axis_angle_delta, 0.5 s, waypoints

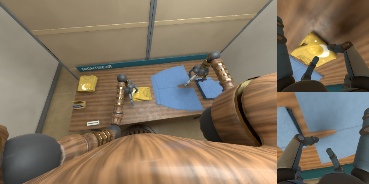R 547 -658 188, 0 0 -100, 87 49 0, 45, tips 0 -33 179, 146 0 157, 0 32 179, -146 0 158. L 549 -18 69, -1 -23 -97, 4 97 -23, 50, tips 0 35 179, 146 0 158, 0 -34 179, -146 0 157. Base. Camera 97 -15 969, 44 -7 -89, -16 -99 0

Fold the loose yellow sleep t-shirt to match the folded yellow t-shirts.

right position: 0.0 0.0 0.0; gripper: 4.6; thumb: 0.0 0.0 0.0; index: 0.0 0.0 0.0; middle: 0.0 0.1 0.0; ring: 0.0 0.0 0.0
left position: -0.1 -0.4 -2.8; rotation: 1.00 0.00 -0.01 2.8; gripper: 3.7; thumb: 0.0 -0.7 -0.3; index: 0.0 0.0 0.1; middle: 0.0 0.9 -0.2; ring: 0.2 0.0 0.2
base: 0.0 0.0 0.0
